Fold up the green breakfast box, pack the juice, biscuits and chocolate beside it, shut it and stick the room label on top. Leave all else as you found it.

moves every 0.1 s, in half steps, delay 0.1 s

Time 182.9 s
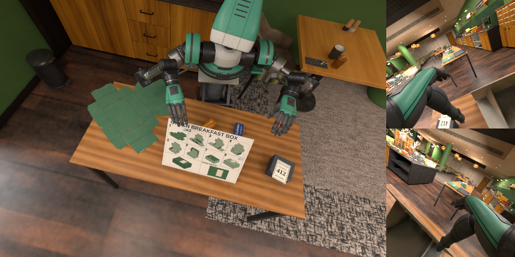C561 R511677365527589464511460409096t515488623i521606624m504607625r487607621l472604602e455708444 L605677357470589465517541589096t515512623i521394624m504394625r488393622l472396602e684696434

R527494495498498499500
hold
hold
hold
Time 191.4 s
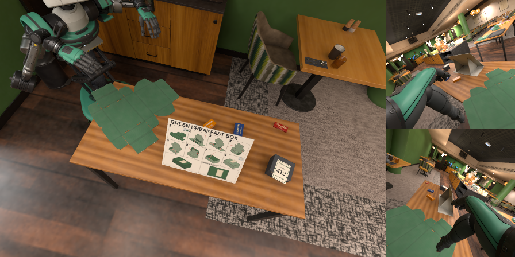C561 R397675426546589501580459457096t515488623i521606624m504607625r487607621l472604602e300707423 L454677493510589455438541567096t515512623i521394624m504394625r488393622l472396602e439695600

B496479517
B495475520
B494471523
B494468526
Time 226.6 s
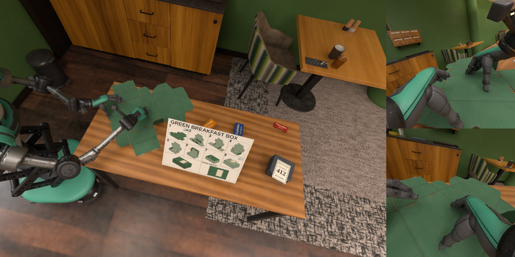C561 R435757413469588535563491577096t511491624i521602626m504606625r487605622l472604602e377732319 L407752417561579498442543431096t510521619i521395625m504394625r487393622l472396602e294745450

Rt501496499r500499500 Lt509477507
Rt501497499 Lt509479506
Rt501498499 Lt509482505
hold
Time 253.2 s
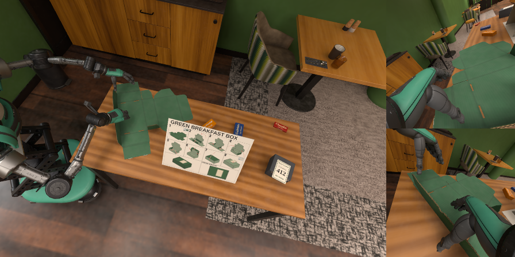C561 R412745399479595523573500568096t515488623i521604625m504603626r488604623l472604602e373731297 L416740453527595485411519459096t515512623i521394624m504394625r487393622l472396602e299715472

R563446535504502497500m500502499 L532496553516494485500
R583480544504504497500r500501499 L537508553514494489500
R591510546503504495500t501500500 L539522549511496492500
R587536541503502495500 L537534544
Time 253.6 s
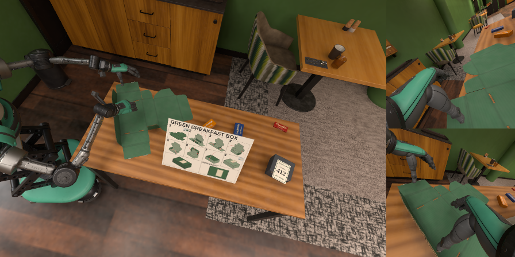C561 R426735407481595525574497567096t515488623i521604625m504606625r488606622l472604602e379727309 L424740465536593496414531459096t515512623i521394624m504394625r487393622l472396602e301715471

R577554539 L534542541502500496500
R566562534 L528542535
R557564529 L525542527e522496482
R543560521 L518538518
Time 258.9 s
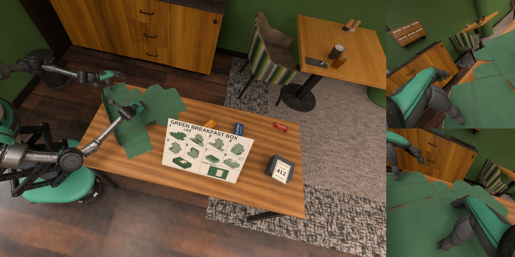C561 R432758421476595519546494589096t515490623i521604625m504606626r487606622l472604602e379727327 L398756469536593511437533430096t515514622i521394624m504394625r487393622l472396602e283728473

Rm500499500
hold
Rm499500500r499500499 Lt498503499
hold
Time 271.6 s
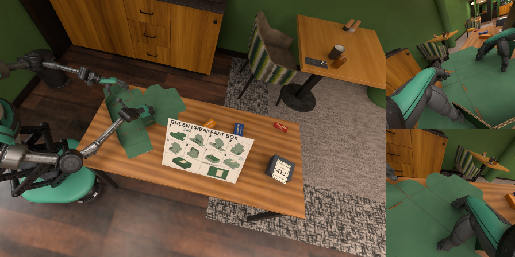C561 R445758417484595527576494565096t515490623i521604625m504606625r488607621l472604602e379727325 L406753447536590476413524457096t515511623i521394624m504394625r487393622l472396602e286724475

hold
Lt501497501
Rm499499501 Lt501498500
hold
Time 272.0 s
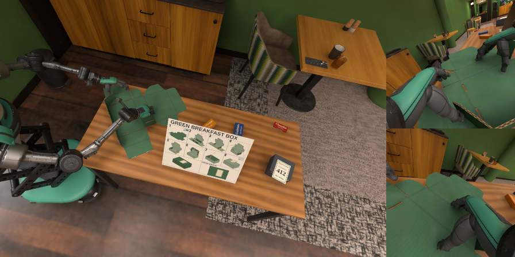C561 R445758417484595527576494565096t515490623i521604625m504606625r488607621l472604602e379727325 L406753447536590476413524457096t515510623i521394624m504394625r487393622l472396602e286724475

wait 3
Rm499500501r500501500
hold
Rt499502501
hold
L512504494496500503500
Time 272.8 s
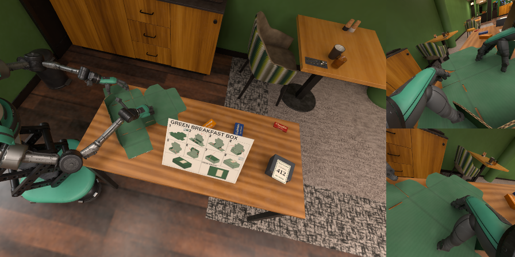C561 R445758417484595527576494565096t515490623i521604625m504606626r488607621l472604602e379727325 L406753447536590476413524457096t515509623i521394624m504394625r487393622l472396602e286724475

Rm499500500 L531510482490504511500
Rt499502500 L543514470488508516500
L541514460490508515500
L533510454496506513500
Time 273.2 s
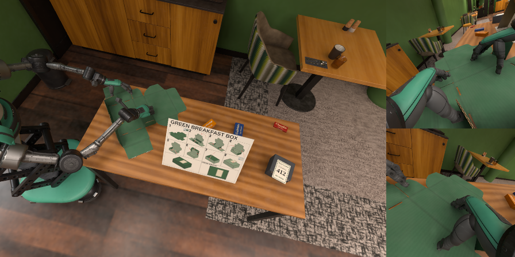C561 R445758417484595527576494565096t515490623i521604625m504606625r488607621l472604602e379727325 L412755442528591469410514460096t515509623i521394624m504394625r487393622l472396602e293723472

L521508450501502512500
Rm499500500 L509506449505502509500
Rt499503501 L498504448505502504500e519496487
L488502450503500504500
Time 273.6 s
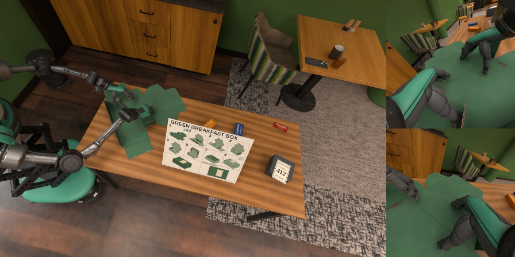C561 R445758417484595527576494565096t515490623i521604625m504606625r488607621l472604602e379727325 L415756431520593469408507462096t515508623i521394624m504394625r487393622l472396602e302722466

Rm499501500 L479502455
L479502466t502500500
Rt498502500 L488502483t502501500
Rr500499500
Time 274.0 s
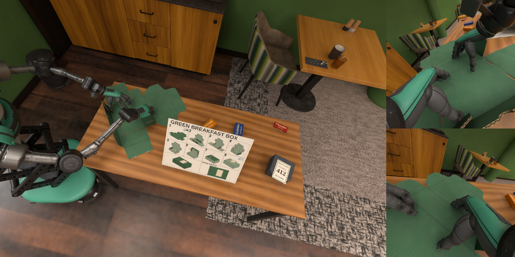C561 R445758417484595527576494565096t515491623i521604625m504606625r488608621l472604602e379727325 L411756422519594470408507462096t516507623i521394624m504394625r487393622l472396602e302723465

hold
Rt499502500 L509498513
L523492540498500499500
L524480562498500495500
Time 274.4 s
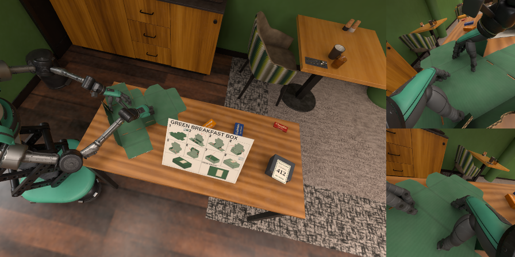C561 R445758417484595527576494565096t515491623i521604625m504607625r488607621l472604602e379727325 L412756424519594470408506462096t517507623i521394624m504394625r487393622l472396602e302723465

Rr500499501 L507464574497498492500t499501500
L485448573499494488500t498504500
L466436568501492483500e445484547
L476442568510492483500t499503500e454480540
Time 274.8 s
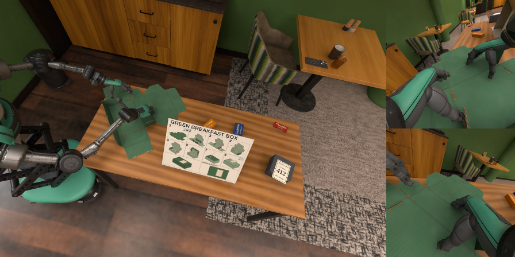C561 R445758417484595527576494565096t516490623i521604625m504607625r488607622l472604602e379727325 L412746439526592470409513460096t516511623i521394624m504394625r487393622l472396602e298720470

L516458574523492489500
Rm500499501 L552478578530494492500
L566498580531494495500
Rr499499500 L566518580524494496500
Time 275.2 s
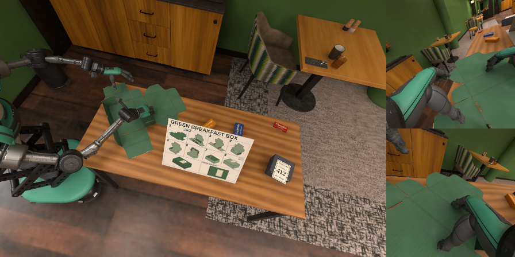C561 R445758417484595527576494565096t516490623i521604625m504607625r488607622l472604602e380727325 L417738456536593487413528459096t515512623i521394624m504394625r487393622l472396602e295716475

L564542575515496496500
L557562562
L544566547503498499500
L530562530e528502474
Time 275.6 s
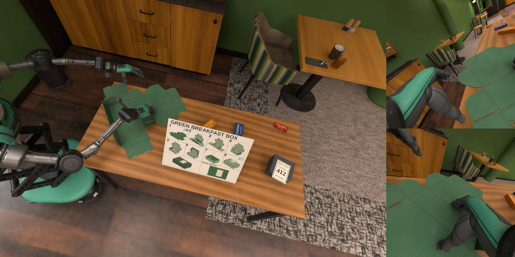C561 R445758417484595527576494565096t516490623i521604625m504607626r487606622l472604602e380728325 L429747472537593497415533460096t515512623i521394624m504394625r487393622l472396602e304715469

L517554510
L508540502
hold
Rt498502501m499499500 L503508499
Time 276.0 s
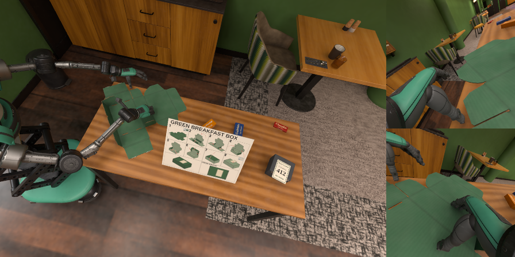C561 R445758417484595527576494565096t516490623i521604625m504607626r487607622l472604602e379727325 L432756474538592497415534460096t515513623i521394624m504394625r487393622l472396602e308716464

hold
Rt498502500r500501500
Rt498502500m500499500
Lt501499500
hold
Rr500499500
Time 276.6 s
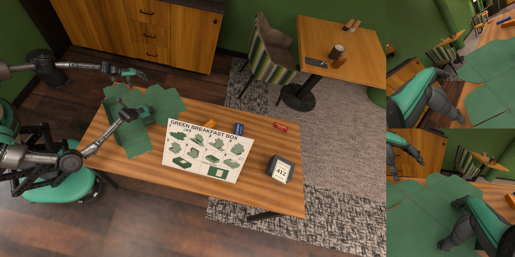C561 R445758417484595527576494565096t515490623i521604625m504607625r487607622l472604602e379727325 L432756474538593497415533460096t515513623i521394624m504394625r487393622l472396602e308716464

hold
hold
Lt502498501
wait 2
L502508501t502498501
hold
Lt502497501
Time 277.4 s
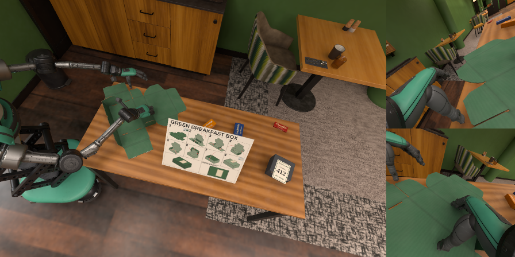C561 R445758417484595527576494565096t515490623i521604625m504607625r488607621l472604602e379727325 L432756474537593497415533460096t515513623i521394624m504394625r487393622l472396602e308716464

hold
Rm500498501
Rr500498501
hold
hold
Lt502497500
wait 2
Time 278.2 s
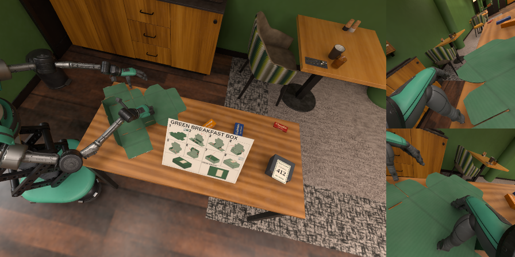C561 R445758417484595527576494565096t515490623i521604625m504607625r488607622l472604602e379727325 L432756474537593497415533460096t515513623i521394624m504394625r487393622l472396602e308716464

Lt501496501
Lt501496501
hold
Lt500497501
Rm500497500
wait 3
Lt499498500
Rm500499500r499498500
Rm500499501
hold
hold
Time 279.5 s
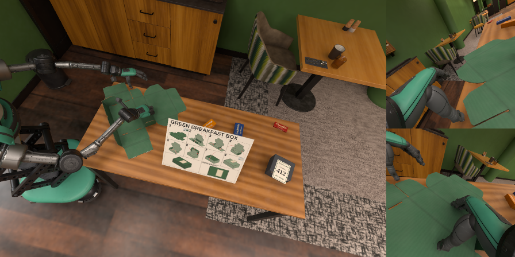C561 R445758417484595527576494565096t515490623i521604625m504606625r487607621l472604602e379727325 L432756474538593497415533459096t516509623i521394624m504394625r487393622l472396602e308716464

hold
Rm500500501
hold
Rr500499500
hold
Rm499500500r501501500
Rm499501500
Lt499498500
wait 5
Rm499501499
hold
hold
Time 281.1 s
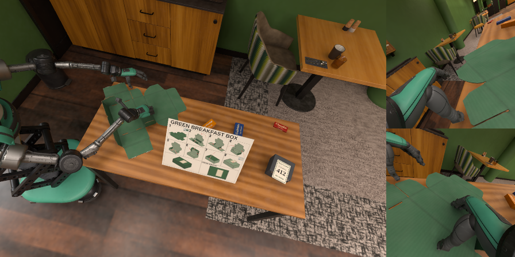C561 R445758417484595527576494565096t515490623i521604625m504606625r488607621l472604602e379727325 L432756474538593497415533459096t515509622i521394624m504394625r487393622l472396602e308716464

Rm500502500
hold
Rr499500500
Rm500500501
hold
hold
Rr499500501
Rm500499500
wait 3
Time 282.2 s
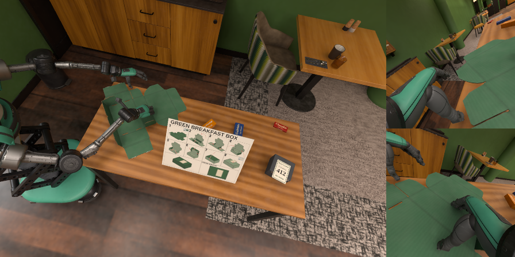C561 R445758417484595527576494565096t515490623i521604625m504607625r487607622l472604602e379727325 L432756474538593497415533459096t515509622i521394624m504394625r487393622l472396602e308716464

hold
hold
hold
Rr500499499
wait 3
R500516500 L505506494
R500518500 L509504486
Rr500500501 L513504482t501499501
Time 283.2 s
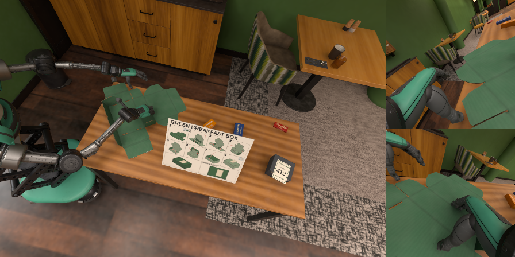C561 R445758417484595527576494565096t515490623i521604625m504606625r487606621l472604602e379727325 L432756473538593497415533459096t514508623i521394624m504394625r487393622l472396602e308716464

R498520499 L513500482
L508492488
R500522500 L506480492t505500500
L506468492497500496500t507501500
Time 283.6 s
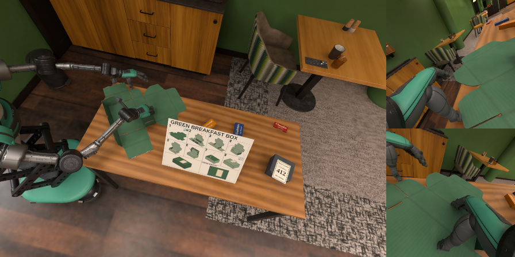C561 R445758417484595527576494565096t515490623i521604625m504606625r488607622l472604602e379727325 L434755470538593498415534460096t510507623i521394624m504394625r487393622l472396602e310716463

L507460490493502492500t508501500
L510454483491500487500t509501501
Rr499501500 L513450473491500482500t510501501
L515454463488498479500t511500501
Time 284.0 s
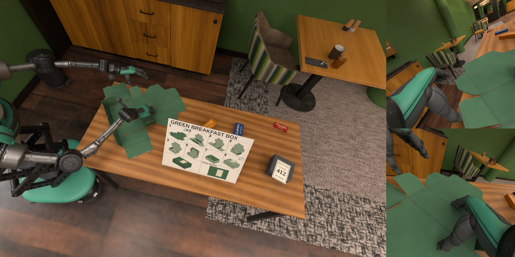C561 R445758417485595527576494565096t515490623i521604625m504606625r488607622l472604602e379727325 L435746468544590494417538459096t510508623i521394624m504394625r487393622l472396602e308715464

Rm500501501 L520466454486498478500t512500500
L523484447488498479500t513500500
L527504444488496479500e507530477
L529524449484498482500t506503499e510532469
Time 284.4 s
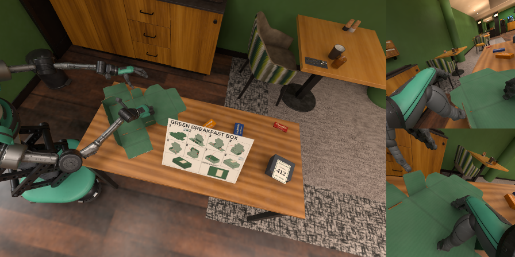C561 R445758417485595527576494565096t516490623i521604625m504606626r487607622l472604602e379727325 L438737458557581487424546455096t523506624i521394624m504394625r487393622l472396602e308718463

Rt498502500r500499500 L529534454482500487500t500502500e513532464
L526540459483502490500t499501500
Rm499501500 L523548465484502492500t497500500
L520556472489502495500t494500500
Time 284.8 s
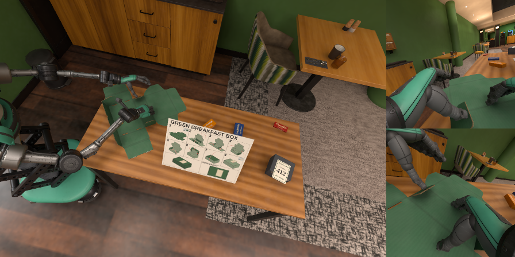C561 R445758417485595527576494565096t516490622i521604625m505606626r487607622l472604602e379727325 L444744448564573476428547450096t525508623i521394624m504394625r487393622l472396602e310724457

L515558478495500497500t493500500
L508538488t494500500
Rt497503500 L503510499t494500500
L498478513502500501500t495500500
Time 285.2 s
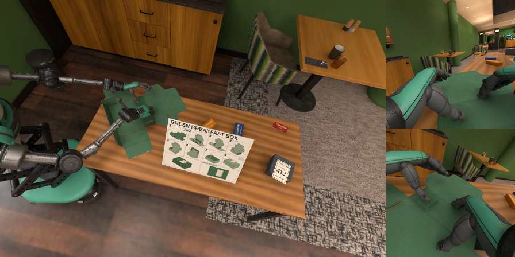C561 R445758417484595527576494565096t516490622i521604625m505606625r487607621l472604602e379727325 L446752443565571473428546448096t519508623i521394624m504394625r487393622l472396602e312728450

Rm498501500r501499500 L492450525505500503500t496500500
L485440537511498505500
Rt496503500 L478448545518496509500t500502500
L476462555520498514500t501504500e484464548
